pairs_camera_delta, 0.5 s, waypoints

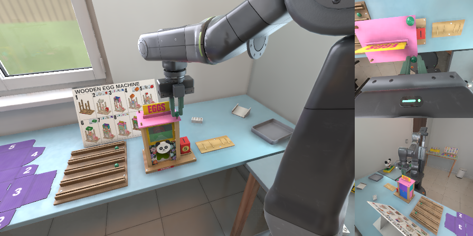R -2 -21 568, 4 84 54, 96 -18 22, 17. Base. Camera 1303, -3 -84 -54

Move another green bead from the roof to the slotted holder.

position x=-133 y=+12 z=-45 grip=-17 | base forward=+0 left=+0 turn_left=+0.0
